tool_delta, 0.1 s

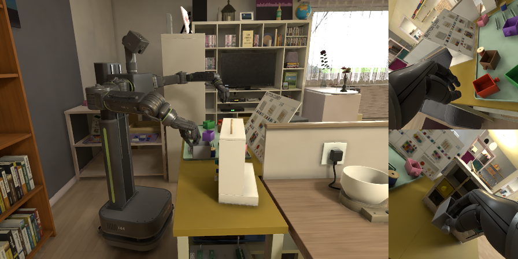R -12 276 782, 22 98 2, 97 -22 5, 0, tips 13 34 104, 20 44 105, 5 45 105, -9 35 47, -18 35 43. L 198 248 1580, 8 99 -11, -58 14 80, 6, tips 12 -31 104, 20 -48 105, 5 -49 105, -8 -34 55, -18 -33 50. Base. Camera 1200, -1 27 96, 100 2 0

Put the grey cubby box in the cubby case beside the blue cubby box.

R452516501499494522500t500511496i499494498m499494497r500500500l500500500 L500500500500500500499t500500500i500500500m500500500r500500500l500500500 B500500500
